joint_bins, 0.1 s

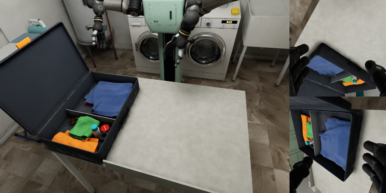R joints 144 81 -114 132 -77 -3 -47, 514 -356 276, 64 8 -76, -75 -12 -65, 89, tips 0 -55 145, 23 53 147, 0 53 147, -23 53 147. L joints 131 44 -116 101 -62 32 12, 575 166 268, 16 -37 -91, 80 59 -10, 99, tips 0 59 145, 23 -58 147, 0 -58 147, -23 -58 147. Torso joints 650. Base. Camera 1447 361 853, -65 -30 -70, -32 94 -10

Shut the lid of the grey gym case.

130 136 131 131 128 124 135 181 128 128 128 128 128 128 128 128 128 128 128 128 129 131 127 128 127 130 123 201 128 128 128 128 128 128 128 128 128 128 128 128 128 128 128 128
